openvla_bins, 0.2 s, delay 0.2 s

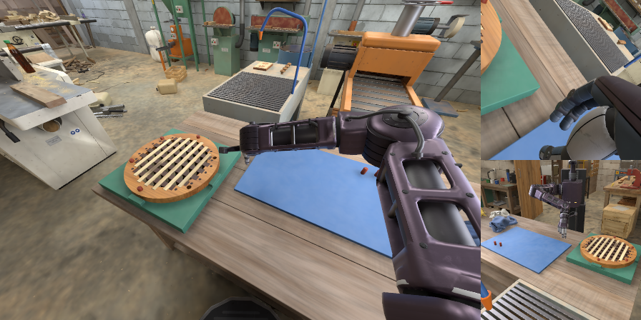R 24 -9 607, 1 65 76, 5 -76 65, 26, tips 13 20 104, 20 58 106, 5 58 105, -8 33 55, -18 33 50. Base. Camera 537, 0 -71 -70

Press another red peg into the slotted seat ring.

164 130 130 125 134 134 83 128 128 128 128 128 128 128 128 128 128 128 128 128 128 128 128 128 128
